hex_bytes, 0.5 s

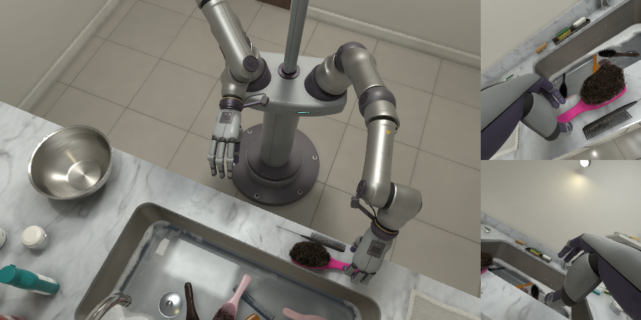R -30 904 433, 0 77 -64, -25 -62 -74, 80, tips 17 3 136, 27 100 138, 6 99 138, -16 100 134. L 301 1030 207, -5 100 8, 35 -6 94, 41, tips 17 -23 137, 25 -81 138, 6 -81 138, -15 -82 134. Camera 1371, -1 90 45, 100 1 0

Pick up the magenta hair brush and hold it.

8018008008008008003EC800800800800800800800800800800800800875728A4280F7F880F9A5800800800800800800800800800800800800
